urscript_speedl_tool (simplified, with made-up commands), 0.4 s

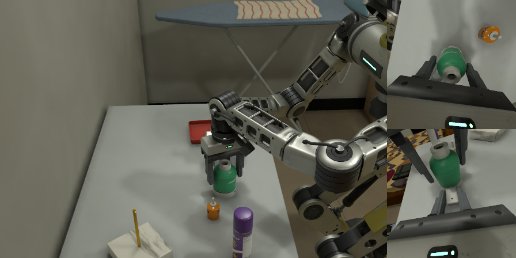R 62 750 920, -6 47 -88, -100 0 7, 27. L 59 714 870, 0 100 0, -94 0 -35, 70. Base. Camera 769, -2 55 84, 100 3 0

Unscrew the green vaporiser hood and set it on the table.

right: speedl(in_tool([0.000, 0.000, 0.000, 0.00, 0.00, 0.00]), a=5)
right: rq_move(213)
left: speedl(in_tool([0.001, -0.001, 0.001, -0.01, 0.00, 1.99]), a=5)
left: rq_move(92)
set_base([0.000, 0.000, 0.000])
